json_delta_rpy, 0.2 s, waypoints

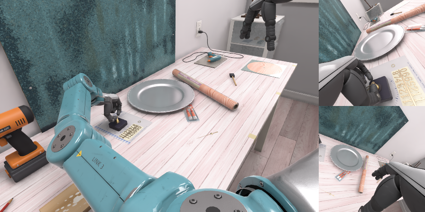R 544 -58 1102, 0 0 -100, 100 0 0, 96, tips 15 -12 123, 21 106 124, 4 106 125. L 723 351 788, -6 -16 -99, -90 43 -2, 5, tips 17 -33 106, 18 -61 107, 7 -44 71. Camera 57 296 1254, 83 -14 -54, -19 -98 -3

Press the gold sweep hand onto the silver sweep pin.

{"right": {"position": {"x": 0.0, "y": -0.2, "z": -0.2}}, "left": {"index": {"index_x": -0.2, "index_y": 0.0, "index_z": -0.1}, "middle": {"middle_x": -1.0, "middle_y": 0.0, "middle_z": 2.2}}}
